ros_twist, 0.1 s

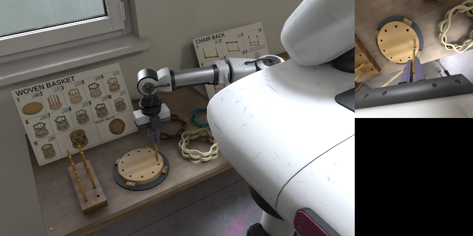R 682 114 150, 0 0 -100, -10 -99 0, 7. Base. Camera -59 389 813, 72 -36 -59, -47 -88 -5

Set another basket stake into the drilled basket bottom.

twist: {linear: {x: -0.002, y: -0.005, z: -0.019}, angular: {x: 0.00, y: 0.00, z: 0.00}}
gripper: {position: 0.000}
cmd_vel: {linear: {x: 0.000, y: 0.000}, angular: {z: 0.00}}
